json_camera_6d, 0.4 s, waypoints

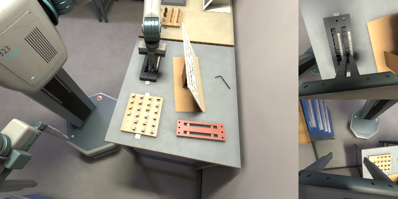R -294 174 452, 5 45 89, 44 -81 38, 128. L 23 -179 868, 5 45 89, 98 15 -13, 11. Base. Camera 1540, -5 -45 -89
{"right": {"position": [-0.294, 0.174, 0.452], "rotation": [-0.894, -0.376, 0.242, 0.444, -0.810, 0.383], "gripper": 0.128}, "left": {"position": [0.023, -0.179, 0.868], "rotation": [0.197, -0.879, 0.435, 0.979, 0.153, -0.134], "gripper": 0.011}, "base": [0.000, 0.000, 0.000]}

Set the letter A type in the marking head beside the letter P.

{"right": {"position": [-0.294, 0.174, 0.452], "rotation": [-0.894, -0.376, 0.242, 0.444, -0.810, 0.382], "gripper": 0.128}, "left": {"position": [0.023, -0.180, 0.868], "rotation": [0.197, -0.879, 0.434, 0.979, 0.154, -0.134], "gripper": 0.022}, "base": [0.000, 0.000, 0.000]}
